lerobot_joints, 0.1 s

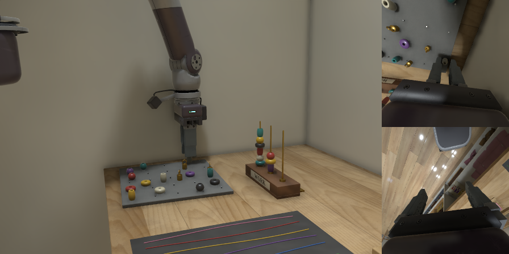R joints -13 6 37 118 0 19 13, 326 -126 221, 0 0 -100, 0 100 0, 94. L joints 78 63 20 73 0 25 -33, 152 624 40, 0 -1 -100, -70 71 0, 22. Torso joints 815. Base. Camera 590 -124 291, -49 85 -21, 87 49 -4
{"right_j1.pos": -13.0, "right_j2.pos": 6.1, "right_j3.pos": 36.8, "right_j4.pos": 117.9, "right_j5.pos": 0.1, "right_j6.pos": 19.3, "right_j7.pos": 12.9, "right_grip.pos": 100, "left_j1.pos": 78.0, "left_j2.pos": 62.7, "left_j3.pos": 20.0, "left_j4.pos": 72.9, "left_j5.pos": -0.3, "left_j6.pos": 24.9, "left_j7.pos": -33.1, "left_grip.pos": 23, "t1.pos": 814.9, "forward.pos": 0.0, "left.pos": 0.0, "turn_left.pos": 0.0}

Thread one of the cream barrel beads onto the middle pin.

{"right_j1.pos": -12.9, "right_j2.pos": 6.1, "right_j3.pos": 36.8, "right_j4.pos": 117.9, "right_j5.pos": 0.1, "right_j6.pos": 19.2, "right_j7.pos": 12.8, "right_grip.pos": 100, "left_j1.pos": 77.9, "left_j2.pos": 64.4, "left_j3.pos": 20.1, "left_j4.pos": 71.7, "left_j5.pos": -0.3, "left_j6.pos": 24.2, "left_j7.pos": -33.0, "left_grip.pos": 23, "t1.pos": 814.9, "forward.pos": 0.0, "left.pos": 0.0, "turn_left.pos": 0.0}
